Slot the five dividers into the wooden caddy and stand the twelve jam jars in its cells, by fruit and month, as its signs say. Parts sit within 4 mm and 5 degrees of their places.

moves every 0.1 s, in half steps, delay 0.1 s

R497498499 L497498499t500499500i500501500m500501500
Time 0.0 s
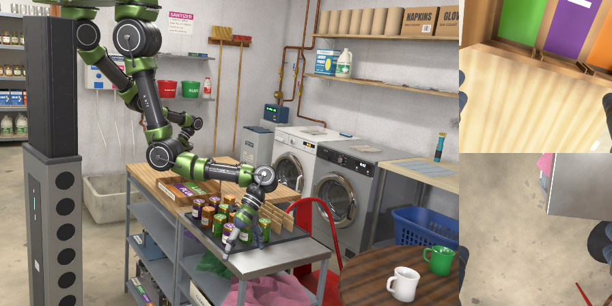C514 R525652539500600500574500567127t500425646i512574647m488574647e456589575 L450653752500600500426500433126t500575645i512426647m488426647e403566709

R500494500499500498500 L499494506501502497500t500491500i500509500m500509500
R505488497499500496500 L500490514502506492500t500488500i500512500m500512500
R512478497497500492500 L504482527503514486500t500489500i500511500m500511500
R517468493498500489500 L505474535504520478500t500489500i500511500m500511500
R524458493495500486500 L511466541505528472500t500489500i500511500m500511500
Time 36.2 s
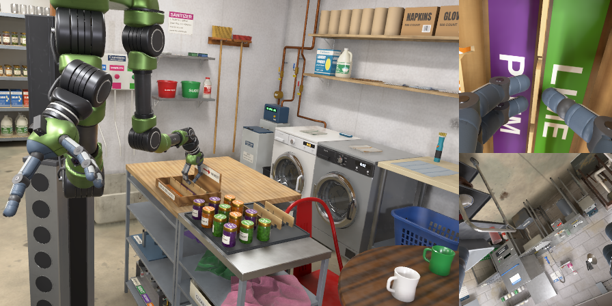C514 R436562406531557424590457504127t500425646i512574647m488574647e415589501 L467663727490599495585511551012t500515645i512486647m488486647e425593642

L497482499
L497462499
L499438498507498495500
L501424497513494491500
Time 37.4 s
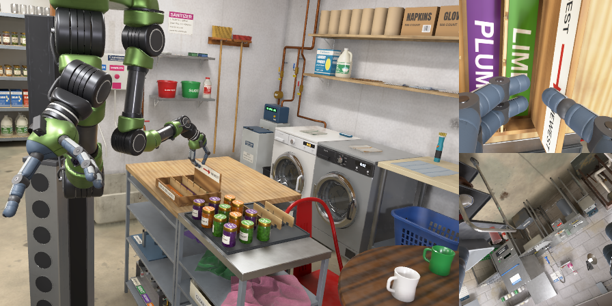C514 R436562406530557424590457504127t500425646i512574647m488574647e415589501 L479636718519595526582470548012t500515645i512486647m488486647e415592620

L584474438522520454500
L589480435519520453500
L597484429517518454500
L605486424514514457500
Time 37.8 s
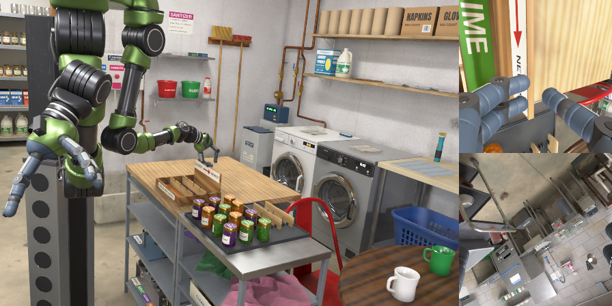C514 R436562406531557424590457504127t500425646i512574647m488574647e415589501 L494631708545583533576445534012t500515645i512486647m488486647e408589613

L612490419507508461500
L617496416502506467500
L620500413494502477500
L622502412492500484500
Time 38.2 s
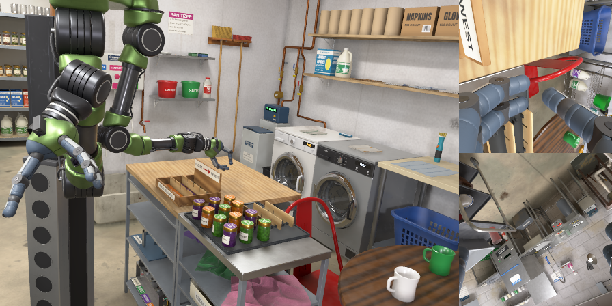C514 R436562406531557424590457504127t500425646i512574647m488574647e415589501 L513629695562570535565429527012t500515645i512486647m488486647e401589616

L624504413487498492500
L623506414487496495500
L616510421482494502500
L603514427481494511500
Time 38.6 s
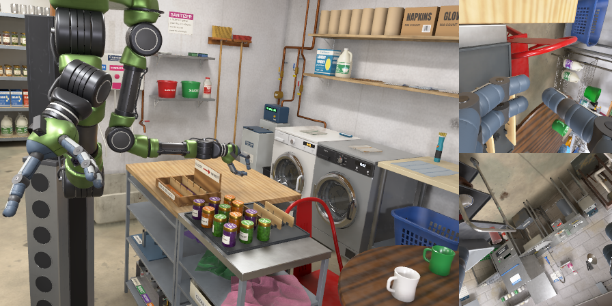C514 R436562406531557424590457504127t500425646i512574647m488574647e415589501 L533630681566568532560427532012t500515645i512486647m488486647e404591628

L596516435477496520500
L591522435474500530500
L591526438472504536500
L585532440470508542500
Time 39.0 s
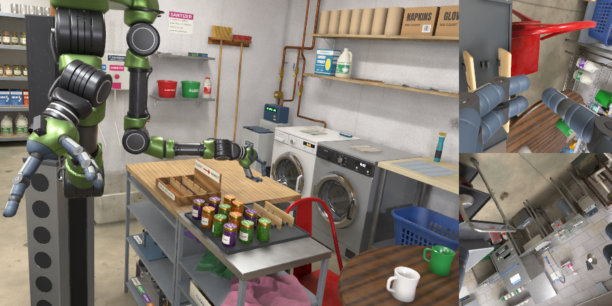C514 R436562406531557424590457504127t500425646i512574647m488574647e415589501 L549633671557578525567438542012t500515645i512486647m488486647e418593635

L579538446472512544500
L569542453473512545500
L562546460475510546500
L552552467477506547500
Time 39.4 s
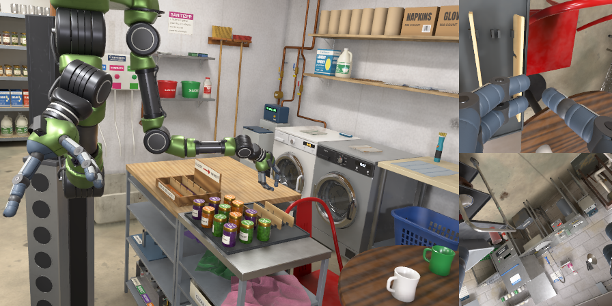C514 R436562406531557424590457504127t500425646i512574647m488574647e415589501 L561640662537592509581463546012t500515645i512486647m488486647e438592638

L542556474481502550500
L531556481483498550500
L521552488487496548500
L513542494490494543500
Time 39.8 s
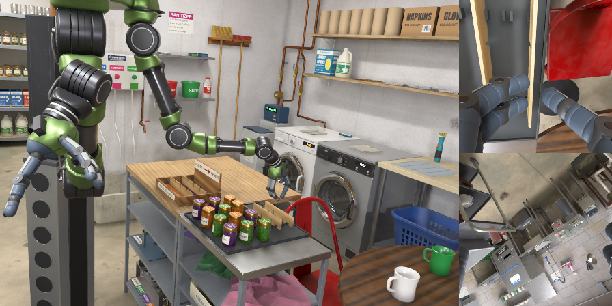C514 R436562406531557424590457504127t500425646i512574647m488574647e415589501 L568649657511599498587491548012t500515645i512486647m488486647e459586640

L506532498492494534500
L501520502495494525500
L498510501497496517500
hold
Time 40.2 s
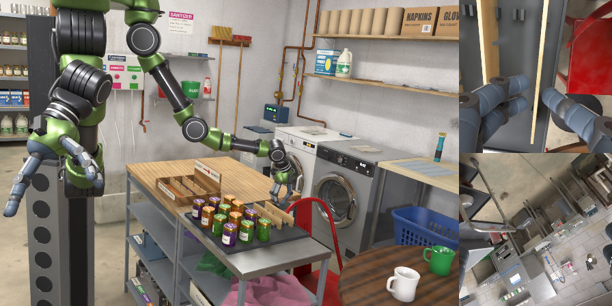C514 R436562406531557424590457504127t500425646i512574647m488574647e415589501 L569655657492599494586510550012t500515645i512486647m488486647e474578642

hold
hold
hold
L499512503
L499526503
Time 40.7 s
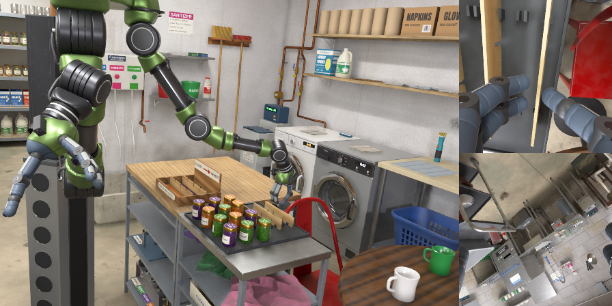C514 R436562406531557424590457504127t500425646i512574647m488574647e415589501 L569655656489599494585512551012t500515645i512486647m488486647e476576642

L499536503
L499536503
L498528501
L498522501
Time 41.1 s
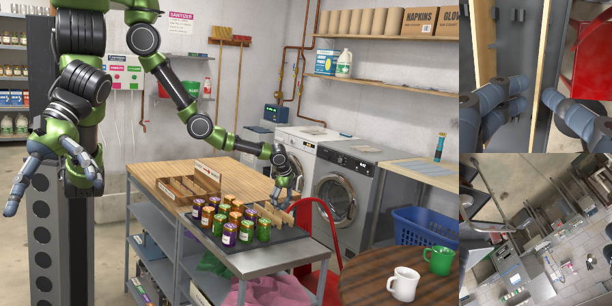C514 R436562406531557424590457504127t500425646i512574647m488574647e415589501 L569660657489599494585513551012t500515645i512486647m488486647e478575642

hold
hold
hold
Lt500496500i500504500m500504500
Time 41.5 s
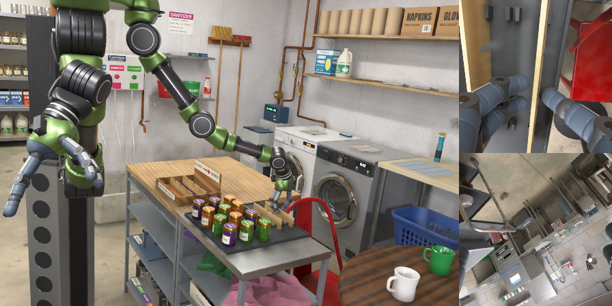C514 R436562406531557424590457504127t500425646i512574647m488574647e415589501 L569663657489599494585512551012t500515645i512486647m488486647e480574642

Li500505500m500505500
Lt500496500i500505500m500505500
Lt500496500i500505500m500505500
Lt500496500i500505500m500505500
Lt500499500i500503500m500503500
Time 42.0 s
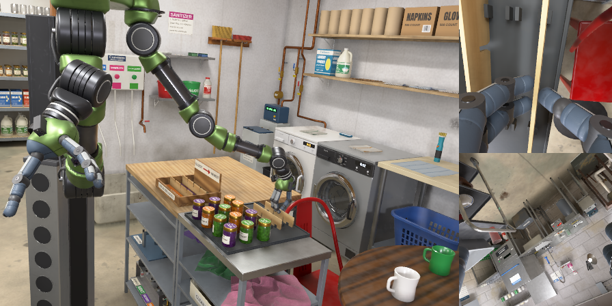C514 R436562406531557424590457504127t500425646i512574647m488574647e415589501 L569663657489599494585512551003t500511645i512491647m488491647e480574642

Lt500493496i500506497m500506497
Lt500485492i500512494m500512494
Lt500479488i500516491m500516491
hold
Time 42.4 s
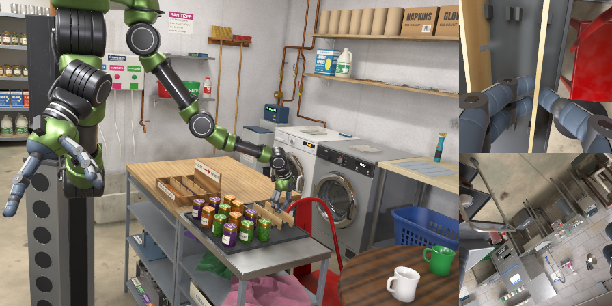C514 R436562406531557424590457504127t500425646i512574647m488574647e415589501 L569663657489599494585512551000t500509645i512493647m488493647e480574642

Li500516492m500516492
Lt500481490
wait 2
L497480499
L497460499
